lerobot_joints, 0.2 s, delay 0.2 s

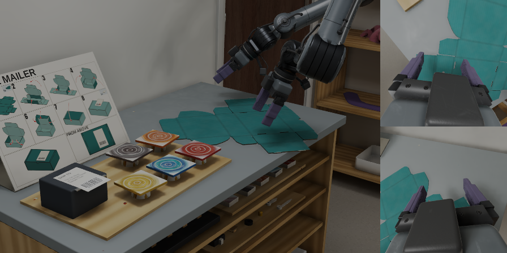R joints 47 12 -79 57 -11 -21 68, 651 22 953, 62 41 -67, 51 -86 -6, 94. L joints 0 39 -59 114 41 -82 73, 339 224 936, 34 25 -91, 75 -66 10, 94. Torso joints 717. Base. Camera -554 1672 1548, 59 -72 -36, -77 -63 1
{"right_j1.pos": 47.2, "right_j2.pos": 12.5, "right_j3.pos": -79.3, "right_j4.pos": 56.6, "right_j5.pos": -11.0, "right_j6.pos": -20.6, "right_j7.pos": 67.8, "right_grip.pos": 100, "left_j1.pos": 0.2, "left_j2.pos": 38.7, "left_j3.pos": -58.9, "left_j4.pos": 113.5, "left_j5.pos": 41.0, "left_j6.pos": -82.0, "left_j7.pos": 73.3, "left_grip.pos": 100, "t1.pos": 717.1, "forward.pos": 0.0, "left.pos": 0.0, "turn_left.pos": 0.0}

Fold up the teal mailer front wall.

{"right_j1.pos": 50.1, "right_j2.pos": 13.3, "right_j3.pos": -85.7, "right_j4.pos": 53.9, "right_j5.pos": -11.5, "right_j6.pos": -15.9, "right_j7.pos": 73.2, "right_grip.pos": 100, "left_j1.pos": 0.1, "left_j2.pos": 38.6, "left_j3.pos": -58.8, "left_j4.pos": 113.4, "left_j5.pos": 41.0, "left_j6.pos": -81.9, "left_j7.pos": 73.3, "left_grip.pos": 100, "t1.pos": 717.9, "forward.pos": 0.1, "left.pos": 0.0, "turn_left.pos": 0.0}
